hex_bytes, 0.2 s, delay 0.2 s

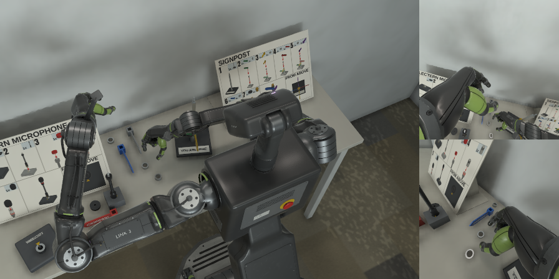R -139 1490 935, -23 91 -34, -82 0 57, 30, tips 15 16 124, 15 78 126, 6 44 74, -10 40 66, -21 39 59. L -249 1094 847, 49 64 59, 77 0 -63, 25, tips 15 -19 125, 15 -74 126, 7 -43 74, -10 -41 66, -21 -39 60. Base. Camera 1590, 4 83 56, 100 -5 0

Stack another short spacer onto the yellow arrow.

7EF80E8347FB7E47FEB09800800800800800800800800800800800800800800800800800800800800800BD8800800800800800800800800800800800800800800800800800800
